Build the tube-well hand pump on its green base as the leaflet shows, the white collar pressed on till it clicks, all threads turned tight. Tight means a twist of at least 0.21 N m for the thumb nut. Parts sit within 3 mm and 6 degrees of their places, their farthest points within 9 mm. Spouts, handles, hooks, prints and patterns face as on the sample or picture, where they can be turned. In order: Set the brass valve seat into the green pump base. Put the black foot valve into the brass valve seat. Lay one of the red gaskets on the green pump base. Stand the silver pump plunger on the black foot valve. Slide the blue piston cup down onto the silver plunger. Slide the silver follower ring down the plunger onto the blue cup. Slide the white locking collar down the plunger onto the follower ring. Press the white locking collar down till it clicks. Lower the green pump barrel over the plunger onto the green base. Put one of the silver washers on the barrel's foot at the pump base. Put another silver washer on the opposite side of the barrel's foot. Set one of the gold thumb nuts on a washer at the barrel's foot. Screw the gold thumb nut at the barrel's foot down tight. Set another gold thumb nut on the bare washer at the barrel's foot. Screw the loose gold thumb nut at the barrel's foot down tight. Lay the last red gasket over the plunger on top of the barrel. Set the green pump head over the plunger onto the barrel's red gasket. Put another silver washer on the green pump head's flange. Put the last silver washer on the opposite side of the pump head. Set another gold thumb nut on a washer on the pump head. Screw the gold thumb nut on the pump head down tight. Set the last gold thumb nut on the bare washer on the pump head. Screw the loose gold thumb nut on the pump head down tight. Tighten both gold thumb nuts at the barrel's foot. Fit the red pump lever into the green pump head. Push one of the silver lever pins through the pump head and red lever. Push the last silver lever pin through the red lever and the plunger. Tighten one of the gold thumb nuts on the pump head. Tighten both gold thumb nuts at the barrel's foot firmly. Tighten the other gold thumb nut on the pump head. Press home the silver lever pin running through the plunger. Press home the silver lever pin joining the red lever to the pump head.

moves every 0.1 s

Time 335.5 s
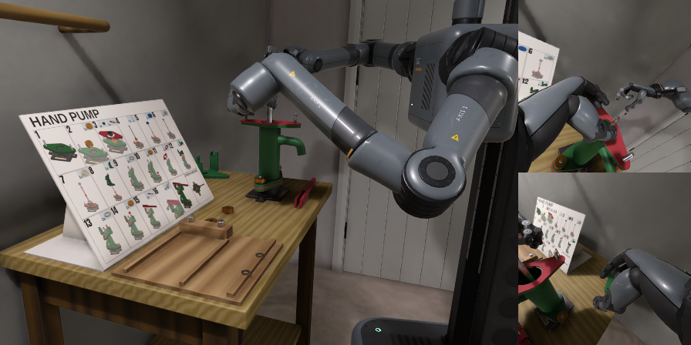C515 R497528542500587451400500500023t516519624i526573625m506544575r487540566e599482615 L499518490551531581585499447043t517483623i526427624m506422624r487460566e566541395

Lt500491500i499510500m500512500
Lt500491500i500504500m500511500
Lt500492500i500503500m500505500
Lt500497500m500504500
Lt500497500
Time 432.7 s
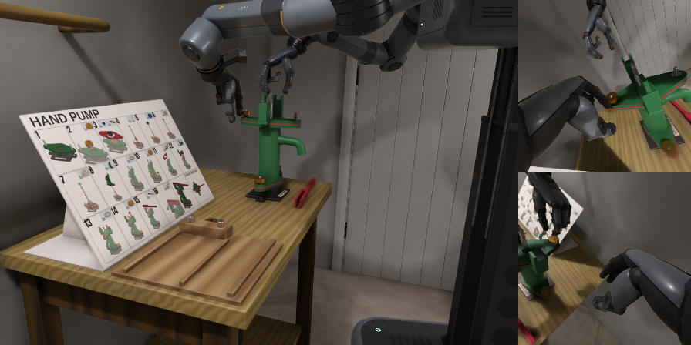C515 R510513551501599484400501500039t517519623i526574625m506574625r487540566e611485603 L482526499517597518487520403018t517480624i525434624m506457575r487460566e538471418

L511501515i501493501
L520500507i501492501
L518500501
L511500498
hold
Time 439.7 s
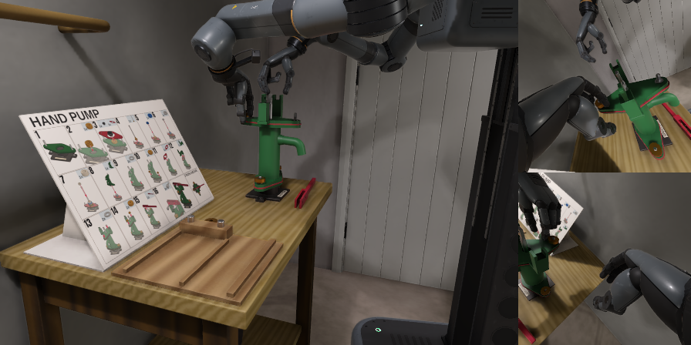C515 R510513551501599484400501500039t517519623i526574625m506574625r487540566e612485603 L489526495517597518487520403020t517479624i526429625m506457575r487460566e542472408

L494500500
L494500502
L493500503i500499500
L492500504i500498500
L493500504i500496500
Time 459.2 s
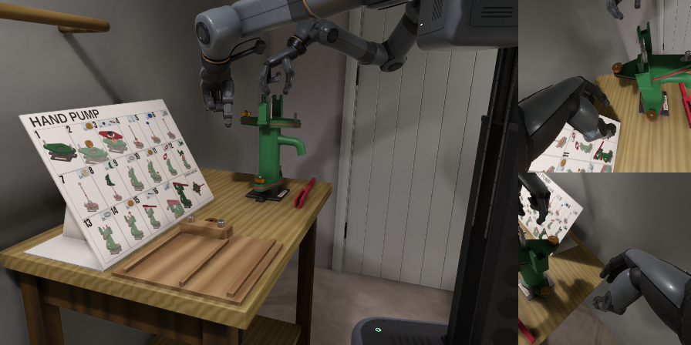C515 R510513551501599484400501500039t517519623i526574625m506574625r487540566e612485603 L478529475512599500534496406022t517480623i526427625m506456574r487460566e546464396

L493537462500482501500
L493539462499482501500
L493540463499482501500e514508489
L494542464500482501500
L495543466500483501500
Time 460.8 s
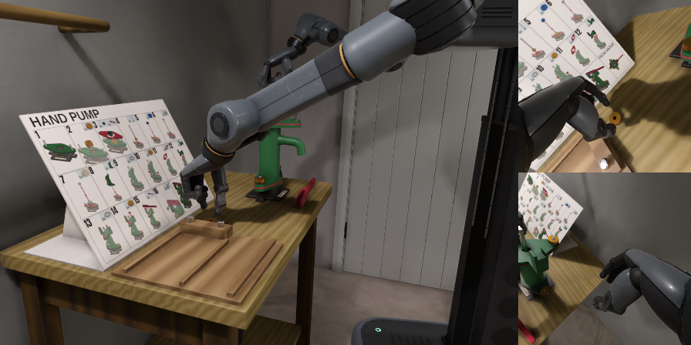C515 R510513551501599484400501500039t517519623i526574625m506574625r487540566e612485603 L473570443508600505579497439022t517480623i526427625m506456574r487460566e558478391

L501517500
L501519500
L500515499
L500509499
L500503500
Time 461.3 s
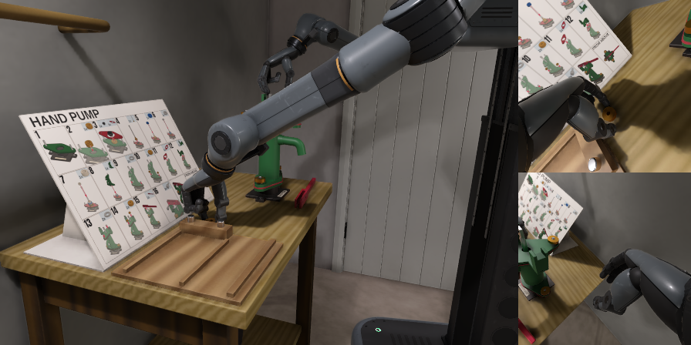C515 R510514551501599484400501500039t517519623i526574625m506574625r487540566e612485603 L473577443508600505579497439022t517480623i526427625m506456574r487460566e557482395

hold
hold
Lt500496500i500504500
hold
Lt500496500i500504500
Lt500497500i500504500
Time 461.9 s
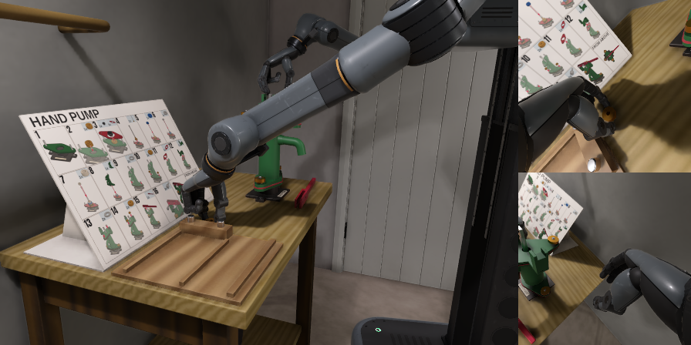C515 R510513551501599484400501500039t517519623i526574625m506574625r487540566e612485603 L473577443508600505579497439017t517477623i526431625m506456574r487460566e557482395

Lt500497500i500504500
Lt500497500i500504500
Lt500501500i500501500
Lt500496499i499504499m500500499r500500499
Lt501493499i500507498m500500497r500500497
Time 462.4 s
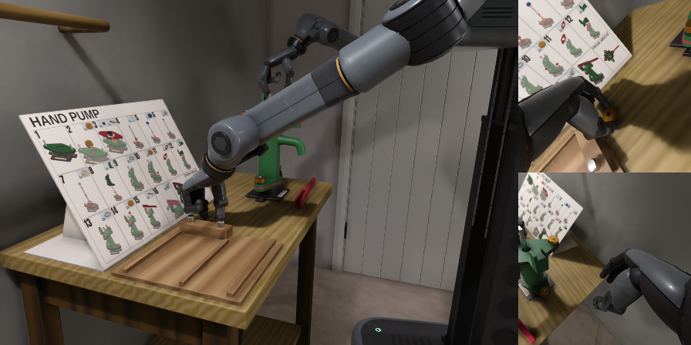C515 R510513551501599484400501500039t517519623i526574625m506574625r487540566e612485603 L473577443508600505579497439015t517476623i525434625m506456574r487460566e557482395

hold
Lt501492499i499507498m500500497r500500497
Lt501494499i500506499m500500497r500500497
Lt501496499i500504499m500500497r500500497
Lt501497499i500503499m500500497r500499498
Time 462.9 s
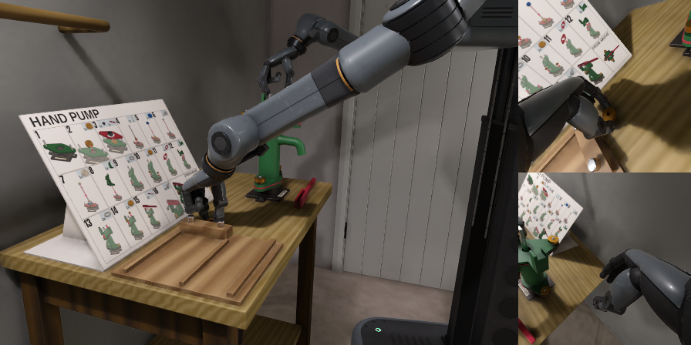C515 R510513551501599484400501500039t517519623i526574625m506574625r487540566e612485603 L473577443508600505579497439013t516475623i525434625m506456569r487460561e557482395

hold
L501494500500499500500
L503483501500497500500
L508469502500492500500
L515457505500487500500
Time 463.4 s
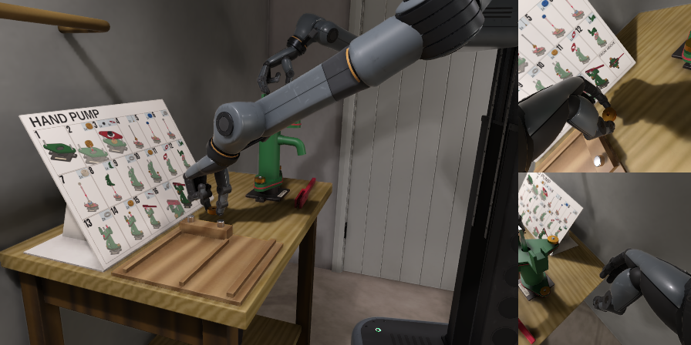C515 R510514551501599484400501500039t517519623i526574625m506574625r487540566e612485603 L475568443507600506584497446014t517475623i525434625m506456568r487459560e560480390

L519450509500484500500
L519448513500483500500t501495499i500505499m500500501
L518448517501483500500t501494499i500506499m500499500
L517450520501485500500i499507499m500500499r500499499e509494490
L517450522500485500500t501493499m500500498r500499498e502494495
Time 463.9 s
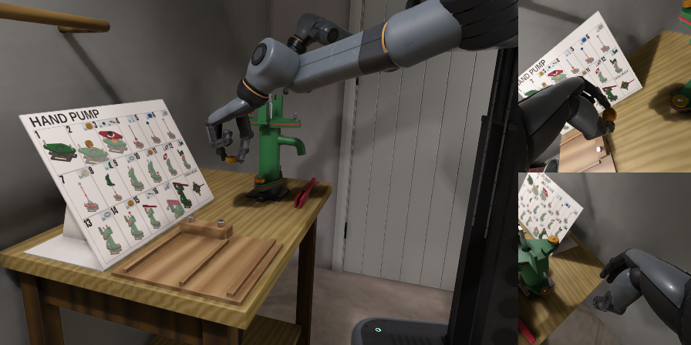C515 R510514551501599484400501500039t517519623i526574625m506574625r487540566e612485603 L485541452505600508596497473013t517475623i525434625m506456567r487459560e571477380

L517452524500486499500i499507498m500500497
L518453526500487499500t501492499r500499498
L518455529500488499500m500499498r500499498
L519457532500489499500
L521459534500489499500
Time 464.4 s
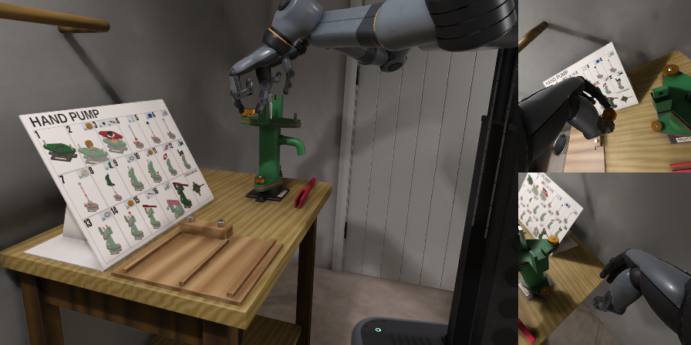C515 R510513551501599484400501500039t517519623i526574625m506574625r487540566e612485603 L493519465504600509600497494013t516474623i525434625m506455564r486457557e567477383

L523462536500490499500e476506524
L525468538499492500500e473506529
L530477541499493500500e475509533
L535490541500494499500e481513535
L537507536500496499500e490516530
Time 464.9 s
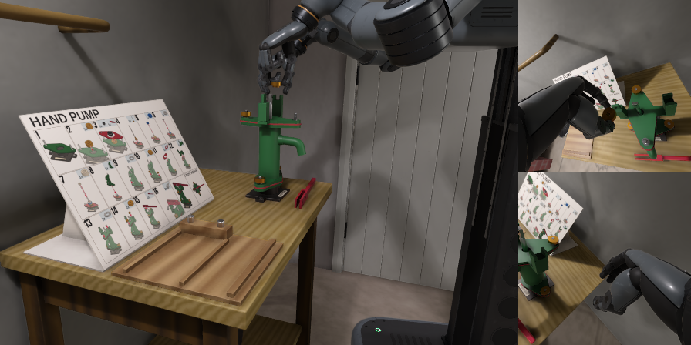C515 R510513551501599484400501500039t517519623i526574625m506574625r487540566e612485603 L508504485502600509600497509013t516474623i525434625m506455564r486457557e555482398

L536525526500497500500e501518521
L529531517500498500500e507516511
L519528508t502494499
L509519503t502497499i500504499m500500501r500500501
L503512500500500499500m500501502r500501502
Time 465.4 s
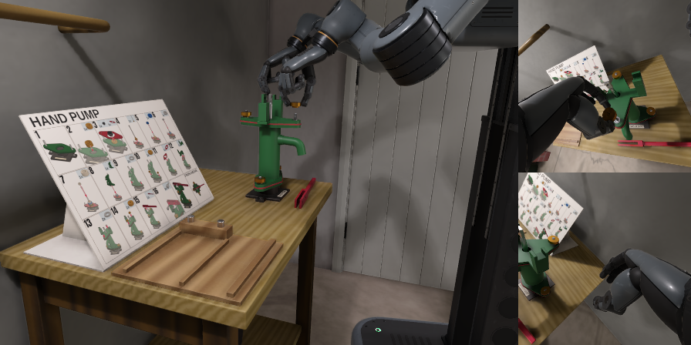C515 R510513551501599484400501500039t517519623i526574625m506574625r487540566e612485603 L521518493502600509599497513014t517475623i525434625m506455565r486457557e557489404

L501507500m500501503r500501503
Li500503499m500501503
hold
hold
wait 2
L499502500
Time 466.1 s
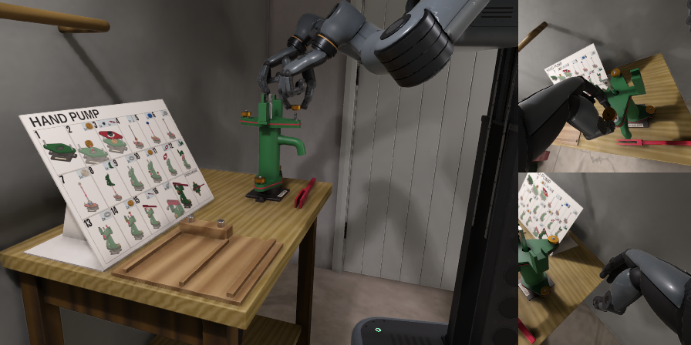C515 R510513551501599484400501500039t517519623i526574625m506574625r487540566e612485603 L521519493503600509599496513014t517475623i525434625m506456568r487458560e558490404

L499504500m500500501r500501501
hold
L500501499
hold
L500500500
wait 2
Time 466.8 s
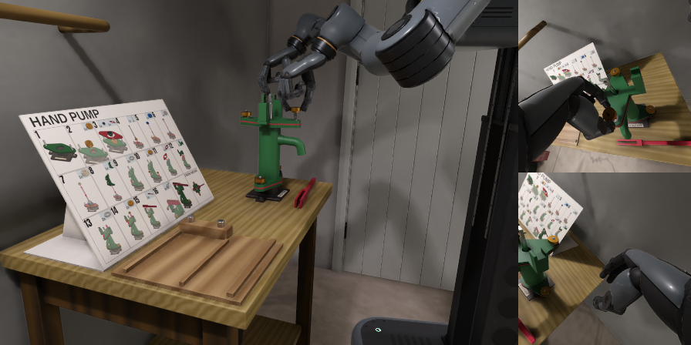C515 R510513551501599484400501500039t517519623i526574625m506574625r487540566e612485603 L521520493503600509599496513014t517475623i525434625m506456569r487459561e558490404

L500501500
L500503500
L500505500
L500506500
L500506500t500498500
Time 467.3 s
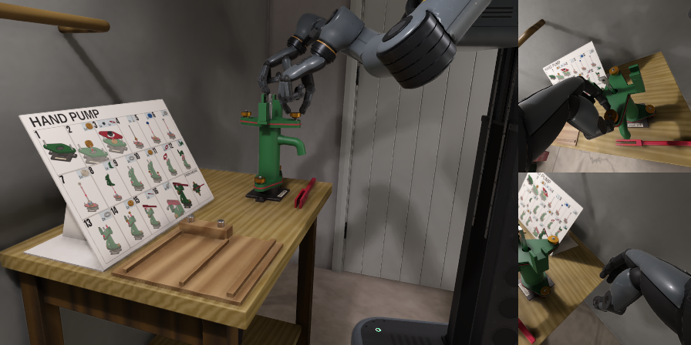C515 R510513551501599484400501500039t517519623i526574625m506574625r487540566e612485603 L521522493502600509599496513010t518473623i525437624m506456569r487459561e559490404

L500506499t499499500i500502500
L500499499t500498500
Lm500500499
Lt500497500i500503500r500499499
L500501500t500497500
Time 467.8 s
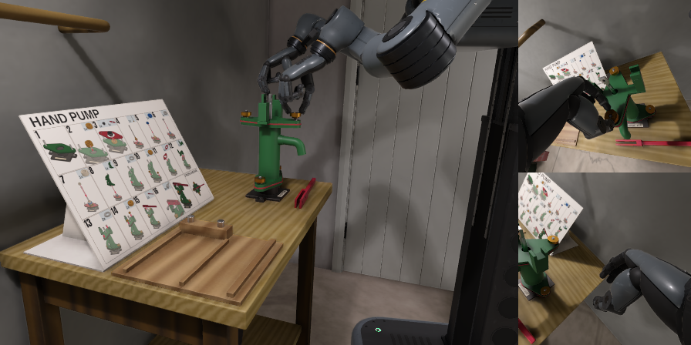C515 R510514551501599484400501500039t517519623i526574625m506574625r487540566e612485603 L521522493503600509599496513009t517472623i525438624m506456568r487459560e559490403

Li500503500m500500499
Lt500496499i500503499
L500502499t500495499i500505498r500500499
L501503499500499500500t500494499i499506498m500500498
L502505499t500494499m500499498r500500498
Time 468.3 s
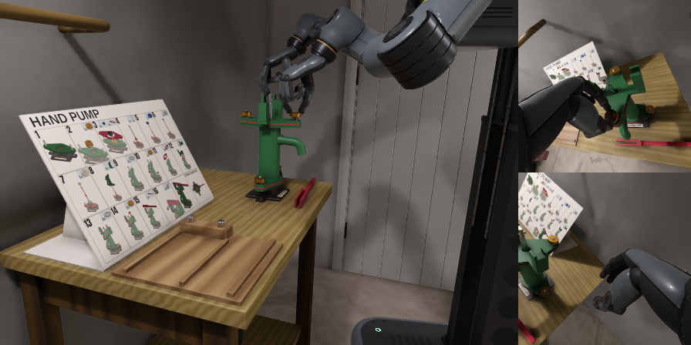C515 R510513551501599484400501500039t517519623i526574625m506574625r487540566e612485603 L521522493502600509599497513006t517470623i525439624m506456566r487458559e559490403

L501507499500500500500m500499498r500499498
L500500500500500500500i500506499m500499498r500499498
L500500499
Lt501496499
Lm500500499
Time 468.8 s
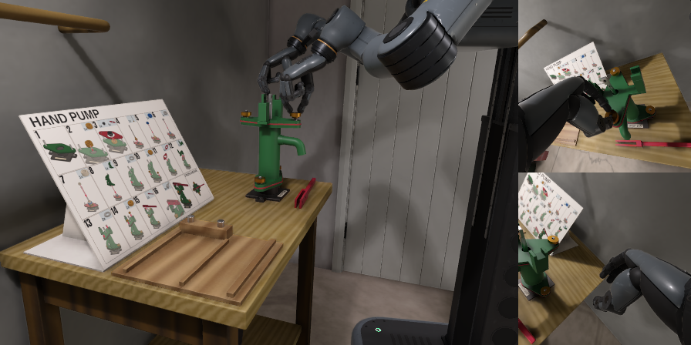C515 R510514551501599484400501500039t517519623i526574625m506574625r487540566e612485603 L521521493502600510599497513003t517467623i525442624m506455564r486457557e559491403

hold
hold
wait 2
L501502499499501499500
L501503499
L501506499
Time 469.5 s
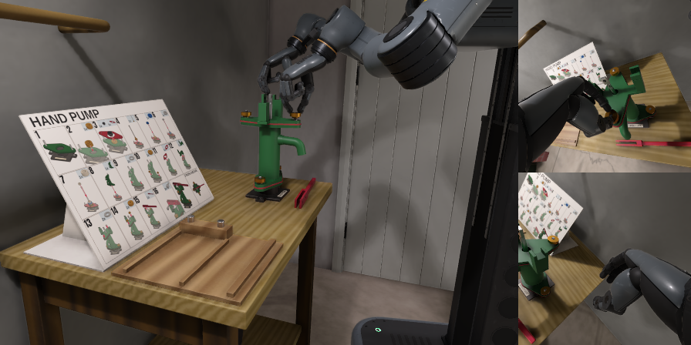C515 R510513551501599484400501500039t517519623i526574625m506574625r487540566e612485603 L521521493502600509599497513003t517467622i525442624m506455563r486457557e559490403

L501508499
L500500500500500500500
L500500499499500499500
L500500499
hold
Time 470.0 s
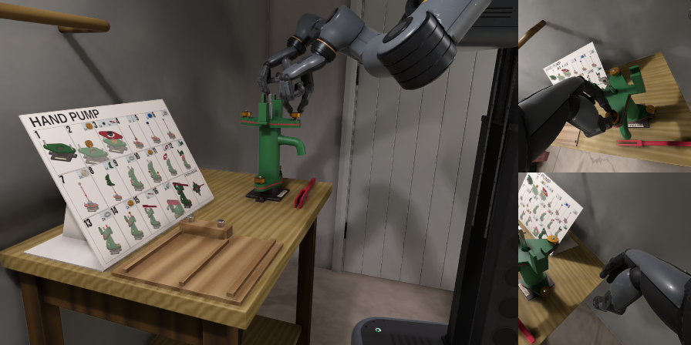C515 R510514551501599484400501500039t517519623i526574625m506574625r487540566e612485603 L521521493502600509599497513003t517467622i525442624m506455563r486457557e559491404

hold
hold
hold
L501501500500500499500
L501503500501499499500
L501505500
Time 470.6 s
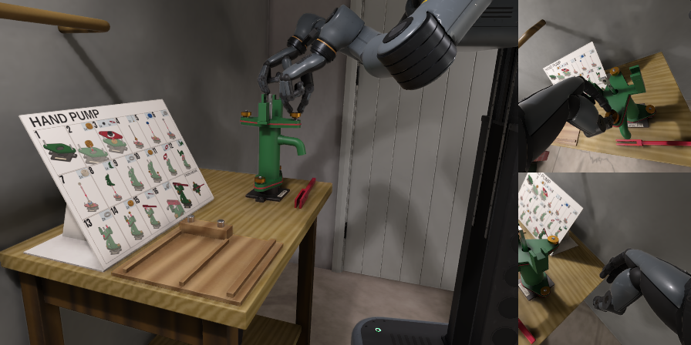C515 R510513551501599484400501500039t517519623i526574625m506574625r487540566e612485603 L521521493503600509599496513003t517467622i525442624m506455563r486457557e559491404

L500500500500500500500
hold
L500500500
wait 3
L501499500
Lt500499500i500500499m500501502r500501501
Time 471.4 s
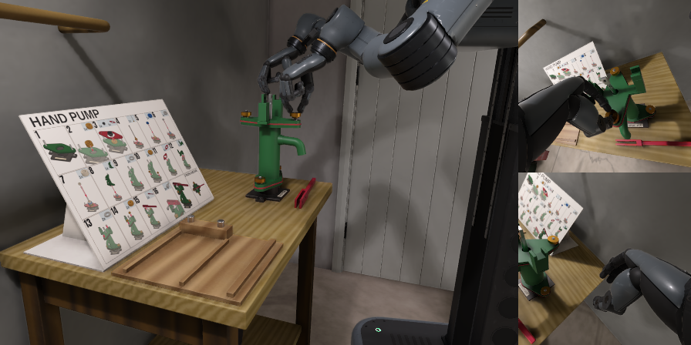C515 R510514551501599484400501500039t517519623i526574625m506574625r487540566e612485603 L521521493503600509599496513003t517467622i525441624m506455563r486457557e559491404

Lt500506501i501493501m500501506r500501505
Lt499512501i501487501m500501507r500503507
Lt499512501i501487501m500500506r500502507
L500499500m500500506r500501505
Lt500504500m500500505r500500503
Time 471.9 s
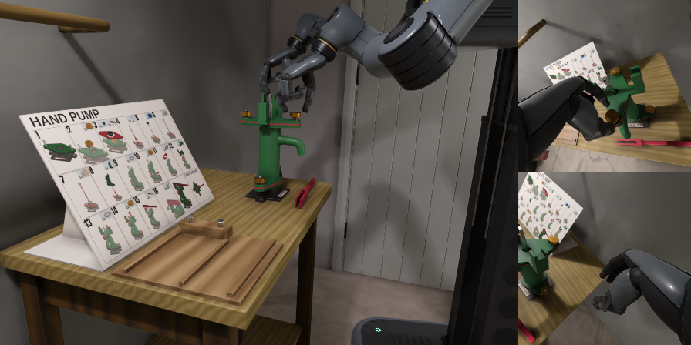C515 R510513551501599484400501500039t517519623i526574625m506574625r487540566e612485603 L521521493503600509599496513020t516479624i526428625m506456573r487460565e559491404

hold
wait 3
Lt500499500i500501500
hold
L501502499500502502500
L503504499501506506500
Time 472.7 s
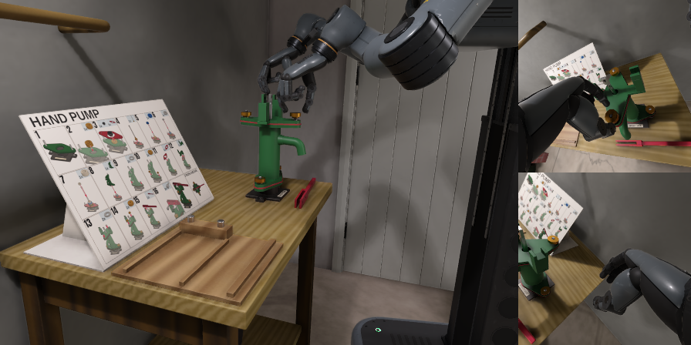C515 R510514551501599484400501500039t517519623i526574625m506574625r487540566e612485603 L521521493501600509599498511021t517479623i526428625m506456575r487460566e559491403

L504506498502509509500
L505507497503510511500
L505507497503510511500
L505507498502510510500
L504506499501508508500
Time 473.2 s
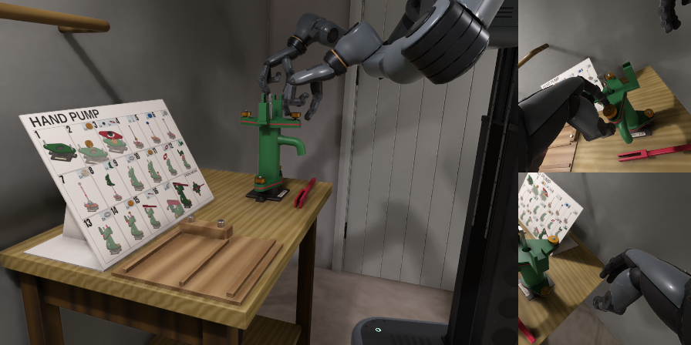C515 R510513551501599484400501500039t517519623i526574625m506574625r487540566e612485603 L523525492484598515598517493021t517479623i526427625m506456575r487460566e565488394

hold
Li500503500
hold
Li499504500
L505500504
L515500512i499505499
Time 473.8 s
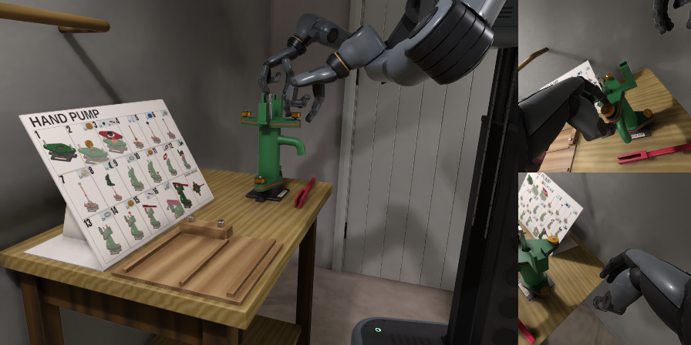C515 R510514551501599484400501500039t517519623i526574625m506574625r487540566e612485603 L524525493482597515598519492023t517479623i526424626m506456575r487460566e566488393

L521500514
L523500508i499510498e502506506
L519500496i499511498e505500494
L510499484i499508499e508493484
L499500478i500499500e508488479
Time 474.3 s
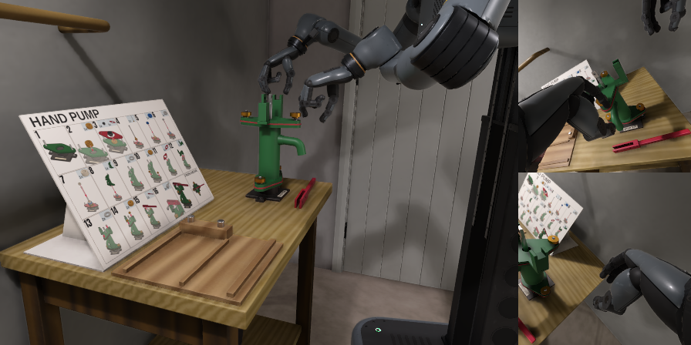C515 R510513551501599484400501500039t517519623i526574625m506574625r487540566e612485603 L533525492483597515598519492018t517479623i525433624m506456575r487460566e568490393

L489500479i500496501
L483500485
L480500494i500493501
L484500505i500493501
L491501515i501492501
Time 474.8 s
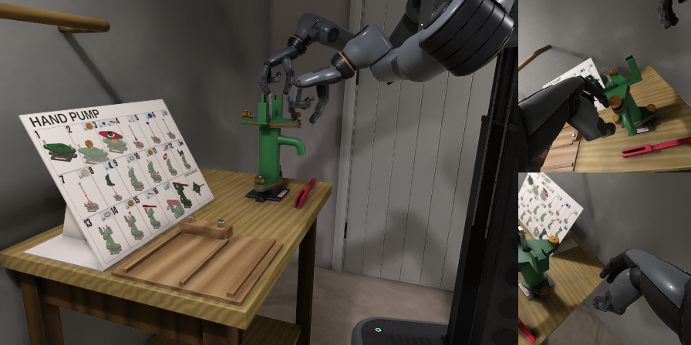C515 R510513551501599484400501500039t517519623i526574625m506574625r487540566e612485603 L525526488483597515598519492020t517479623i526430624m506456575r487460566e568485388

L500500522
L511500525501501500500i500497501e491513521
L518499521i500503500e495510516
L521499510i499508500
L518499496i499510499
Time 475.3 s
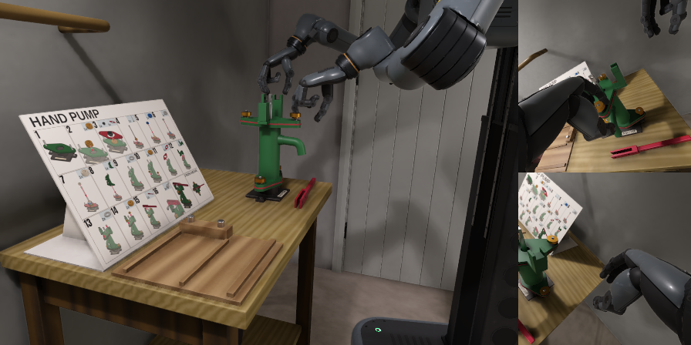C515 R510514552501599484400501500039t517519623i526574625m506574625r487540566e612485603 L531526496483597516598519491022t517479623i526424626m506456575r487460566e565490396

L511500485i499508499
L499501479
L488501478
L482501483i500498500
L480501493i500494501e494489494
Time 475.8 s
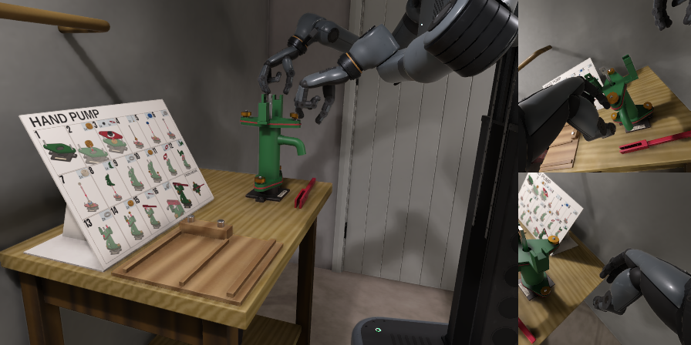C515 R510513551501599484400501500039t517519623i526574625m506574625r487540566e612485603 L529525487483597516598519491017t517479623i525435624m506456575r487460566e570485387

L483501504i500493501
L490500515i501492501
L499500522i500493501
L511499527
L519499522
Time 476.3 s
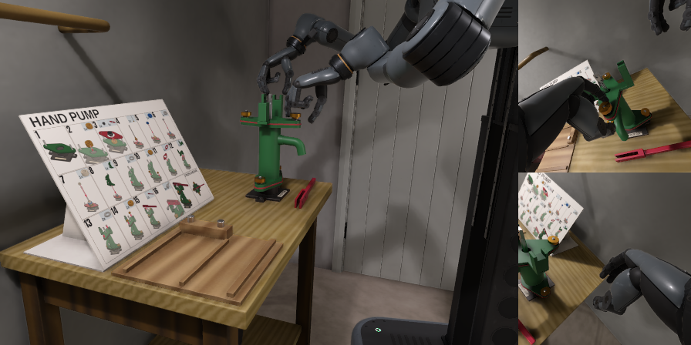C515 R509514551501599484400501500039t517519623i526574625m506574625r487540566e611485603 L527526494483597516598519492025t517479623i527419626m506456575r487460566e565488393

R502499502 L522499511i499507500
L517500496i499509500
R501499497 L509500484i499507499e506492485
L499501478i500503499
L488501478
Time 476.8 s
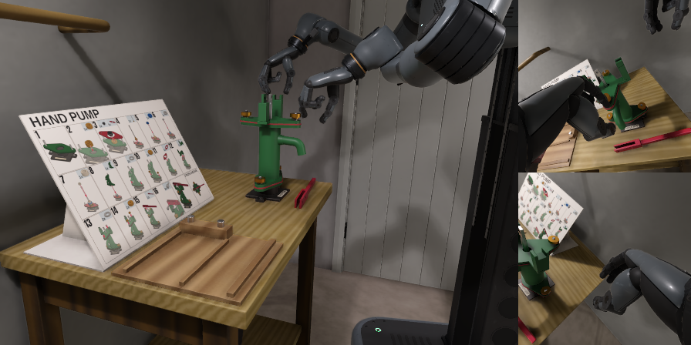C515 R510513551501599484400501500039t517519623i526574625m506574625r487540566e612485603 L533526491483597516598519491019t517479623i525432624m506456575r487460566e568488390

L482501484
L479501493i500494501
L482501504i500493502
L489500515i501492502
L500499522e488510520
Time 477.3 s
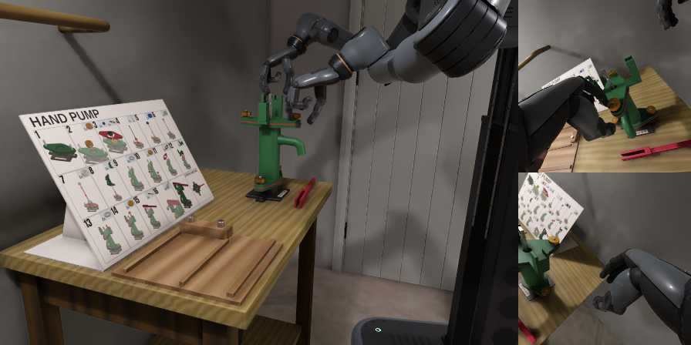C515 R510513551501599484400501500039t517519623i526574625m506574625r487540566e611485603 L524526489482597516598519492022t517479623i526425626m506456575r487460566e567485389

R500500502 L511499526i500497500e490513522
L518499521e495512518
L521499510i499507499
L518500496i499509499
L510500485i499507499
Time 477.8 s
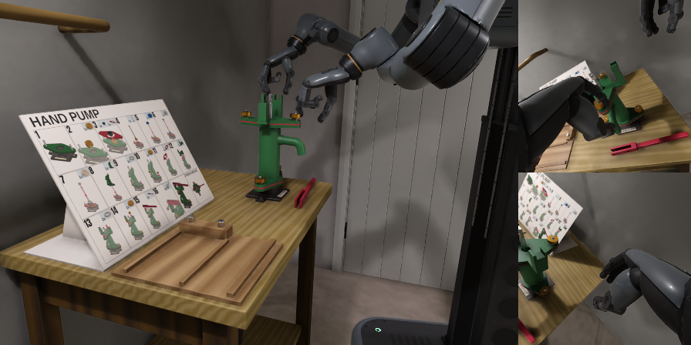C515 R510513552501599484400501500039t517519623i526574625m506574625r487540566e612485603 L533526495483597516598519491021t517479623i526427625m506456575r487460566e566490395

L499500479
L488501478i500501500
L482501483
L479501492i500495501e495489494
L482500504i500493502
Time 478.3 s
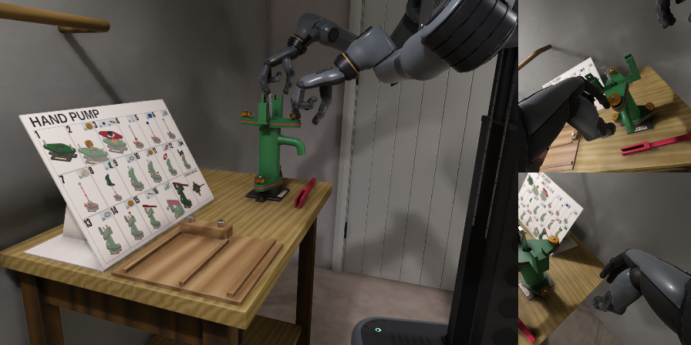C515 R510513551501599484400501500039t517519623i526574625m506574625r487540566e612485603 L526526486483597516598519491018t517479623i525433624m506456575r487460566e568484386

L489500516i501492502
L496500518i500493501
L501499513i500496500
L502499506i500501500
L502499503i500503500
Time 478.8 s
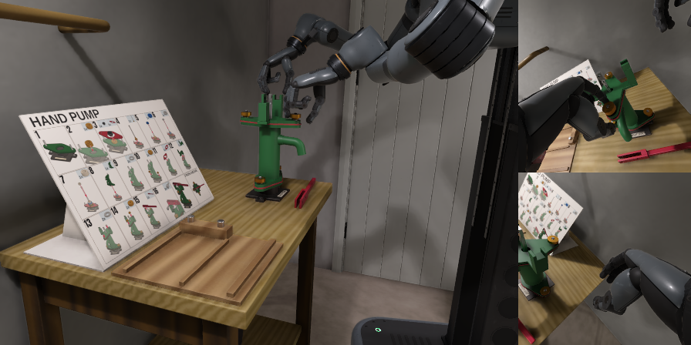C515 R510513551501599484400501500039t517519623i526574625m506574625r487540566e611485603 L524526491483597516598519492023t517479623i526422626m506456575r487460566e565486391

Li499505499
L501500501i499506499
L502500502i499507499
L504499504i499508499
L505499506i499508499
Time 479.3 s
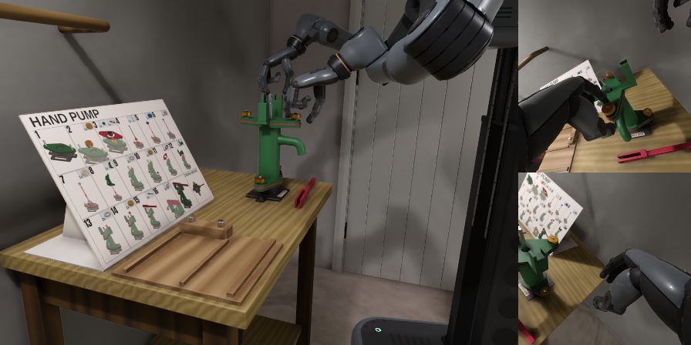C515 R510514551501599484400501500039t517519623i526574625m506574625r487540566e612485603 L524526492482597516598519492023t517479623i526423626m506456575r487460566e565486392

L506499506i499510498
L507499507i499511498
L507499506i499512498
L508499505i499514498
L508499504i499515498
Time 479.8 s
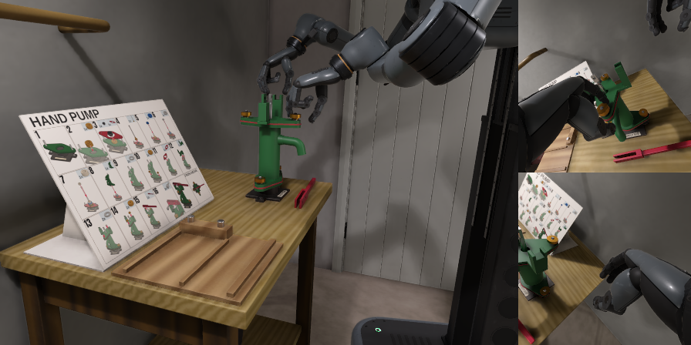C515 R510514552501599484400501500039t517519623i526574625m506574625r487540566e612485603 L526526495483597516598519491023t517479623i526423625m506456575r487460566e564488394

L508499504
L507500502i498515497
L507500501
L506500501
L506500500i500501499e499500501
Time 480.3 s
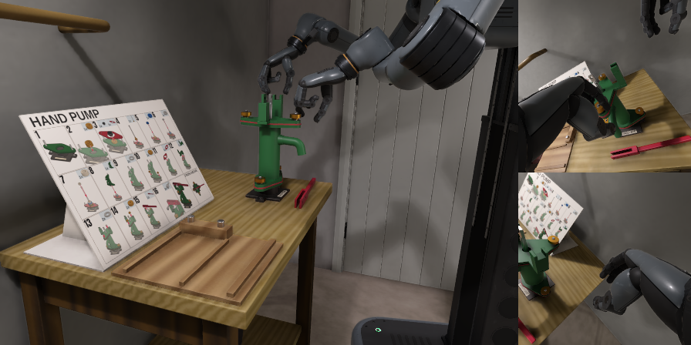C515 R510513551501599484400501500039t517519623i526574625m506574625r487540566e612485603 L530526496483597516598519491015t517479623i525439623m506456575r487460566e565490396

L506500501i500493502
L505500500i501490502
L505500498
L504500496
L503500495
